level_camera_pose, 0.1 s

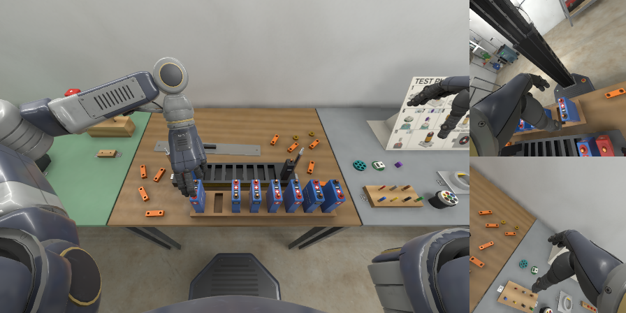R 495 309 345, 1 100 0, -1 0 100, 96, tips 15 -12 123, 21 106 124, 4 106 125, -13 107 122, -28 104 102. L -123 409 229, 0 100 0, -22 0 98, 83, tips 15 2 125, 24 -95 126, 6 -96 126, -10 -40 66, -21 -39 60. Base. Head 0 54. Camera 633, 0 81 58, 100 0 0
R624577336501600500499500600096t500500500i500500500m500500500r500500500l500500500 L469602307500600500478500598083t500500500i500500500m500500500r500500500l500500500 B500500500 E500500

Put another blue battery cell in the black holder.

L469603307500600500497500600083i500499500m500499500
